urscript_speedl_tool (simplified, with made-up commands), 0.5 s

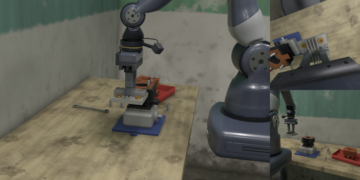R -5 303 1054, -1 100 0, -21 0 -98, 32. Base. Camera 1238, 1 27 96, 100 -3 0

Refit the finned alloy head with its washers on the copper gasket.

speedl(in_tool([0.001, -0.122, -0.095, 0.00, 0.00, 0.00]), a=5)
rq_move(254)
set_base([0.000, 0.000, 0.000])
